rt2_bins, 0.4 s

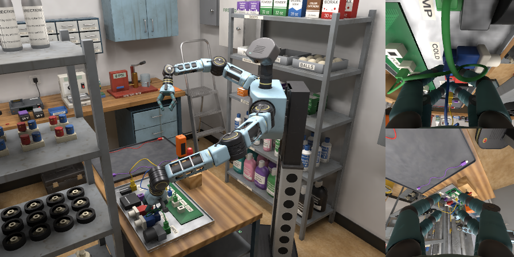R 586 -73 284, -3 59 -81, -100 -3 2, 31, tips 18 -24 131, 19 24 131, -19 24 131, -19 -24 131. L 515 534 70, 25 -37 -90, 78 63 -5, 9, tips 18 10 129, 19 -15 131, -19 -4 130, -19 4 130. Base. Camera 188 1547 884, 14 -90 -40, -99 -14 -2

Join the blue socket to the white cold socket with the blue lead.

0 128 127 128 128 128 128 182 128 128 128 128 128 128 128 128 128 128 128 128 128 127 121 128 128 128 255 128 127 127 128 129 126 128 129 126 128 128 126 128 128 128
